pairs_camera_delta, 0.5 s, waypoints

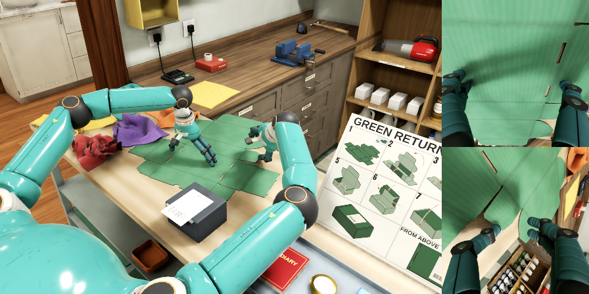R 124 -1 1177, -22 26 94, -30 -93 19, 44, tips 0 -33 146, 12 28 147, -12 28 146. L -99 28 1202, 9 75 65, -86 -27 43, 126, tips 0 83 141, 12 -86 140, -12 -82 142. Base. Camera 1555, -2 -83 -55

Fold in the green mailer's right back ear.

R: position x=-22 y=-26 z=-5 rotation rx=+0.0 ry=-0.7 rz=+0.9 grip=-10 thumb thumb_x=+0 thumb_y=+10 thumb_z=-2 index index_x=+0 index_y=+0 index_z=+0 middle middle_x=+0 middle_y=+0 middle_z=+0 | L: position x=+0 y=+8 z=+5 rotation rx=+0.9 ry=-1.1 rz=+1.6 thumb thumb_x=+0 thumb_y=-1 thumb_z=+0 index index_x=+0 index_y=+4 index_z=+2 middle middle_x=+0 middle_y=+0 middle_z=+0
